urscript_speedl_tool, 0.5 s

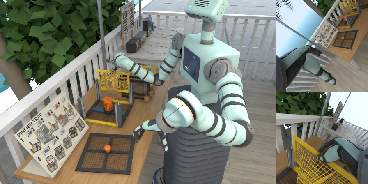R -196 711 1477, -43 90 12, 11 -8 99, 0, tips 13 35 104, 19 49 105, 1 46 104. L 35 503 522, 0 100 0, 85 0 -52, 81, tips 13 10 103, 18 -89 104, 3 -90 105. Base. Camera 972, -1 52 86, 100 2 0

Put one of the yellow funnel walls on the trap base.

speedl(in_tool([-0.070, -0.013, 0.142, 0.00, 0.00, 0.00]), a=5) # right
rq_move(255) # right
set_thumb([0.000, 0.000, 0.000]) # right
set_index([0.000, 0.000, 0.000]) # right
set_middle([0.000, 0.000, 0.000]) # right
speedl(in_tool([0.000, 0.000, 0.000, 0.00, 0.00, 0.00]), a=5) # left
rq_move(0) # left
set_thumb([0.000, 0.000, 0.000]) # left
set_index([0.000, 0.000, 0.000]) # left
set_middle([0.000, 0.000, 0.000]) # left
set_base([0.000, 0.000, 0.000])
